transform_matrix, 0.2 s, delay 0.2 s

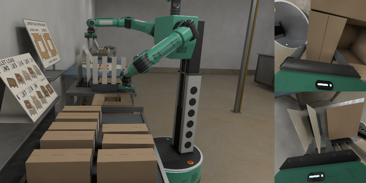R 605 -587 1132, 0 1 -100, -98 21 0, 33. L 410 -24 759, 1 0 -100, 98 -20 1, 99. Base. Camera 853 1556 1267, -31 -92 -26, -95 31 4
right matrix: -0.209 -0.978 0.000 0.605 -0.978 0.209 0.007 -0.587 -0.007 0.002 -1.000 1.132; gripper: 0.033
left matrix: 0.203 0.979 0.007 0.410 0.979 -0.203 -0.003 -0.024 -0.002 0.008 -1.000 0.759; gripper: 0.099
base: 0.000 0.000 0.000

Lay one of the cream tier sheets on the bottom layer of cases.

right matrix: -0.209 -0.978 -0.016 0.638 -0.978 0.209 0.007 -0.577 -0.003 0.017 -1.000 1.068
left matrix: 0.181 0.983 0.003 0.410 0.983 -0.181 -0.001 -0.019 0.000 0.004 -1.000 0.798
